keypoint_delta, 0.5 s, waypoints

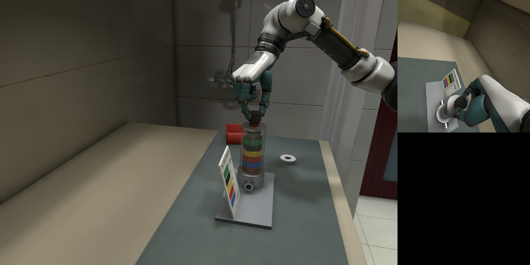R 127 203 642, 6 99 -9, -84 0 -54, 14, tips 16 26 124, 15 66 125, 7 44 65, -10 41 58, -22 41 52. Base. Camera 410, 0 37 93, 100 1 0

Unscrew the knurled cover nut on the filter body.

R495497497492500505528500506t499510498i502490498m500500499r500503498l500501498 B500500500
